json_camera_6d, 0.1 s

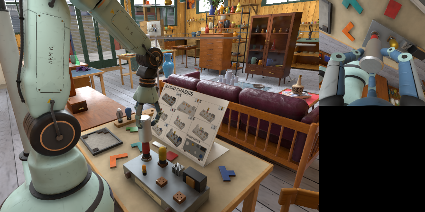R -59 64 751, -9 94 33, 61 32 -73, 46, tips 0 -29 146, 26 16 146, -29 17 146. Base. Camera 565, -5 -92 -38
{"arm": {"position": [-0.059, 0.064, 0.751], "rotation": [0.786, -0.135, 0.603, 0.611, 0.316, -0.726], "gripper": 0.046, "thumb": [0.000, -0.029, 0.146], "index": [0.026, 0.016, 0.146], "middle": [-0.029, 0.017, 0.146]}, "base": [0.000, 0.000, 0.000]}

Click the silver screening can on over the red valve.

{"arm": {"position": [-0.059, 0.067, 0.753], "rotation": [0.786, -0.135, 0.604, 0.611, 0.321, -0.724], "gripper": 0.031, "thumb": [0.000, -0.005, 0.136], "index": [-0.003, -0.002, 0.129], "middle": [0.001, -0.002, 0.130]}, "base": [0.000, 0.000, 0.000]}
